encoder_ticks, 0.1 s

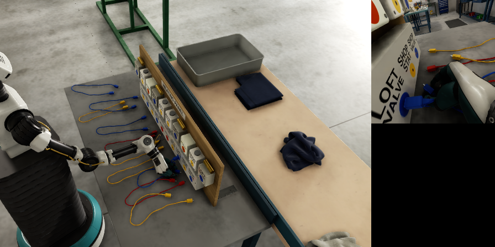R joints 32 16 54 -43 -72 145, 559 -541 15, 59 -43 -68, -59 -81 0, 16, tips 15 25 125, 15 68 126, 6 44 74, -9 40 66, -21 39 60. Torso joints 369. Base. Camera -146 -1343 1506, 47 50 -72, 75 -66 4
2409,2233,2659,1561,1224,3696,16,15,25,125,15,68,126,6,44,74,-9,40,66,-21,39,60,369,0,0,2048

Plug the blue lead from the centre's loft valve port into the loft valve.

2411,2234,2652,1562,1234,3692,17,16,24,125,15,68,125,6,44,74,-10,40,66,-20,40,60,369,0,0,2048
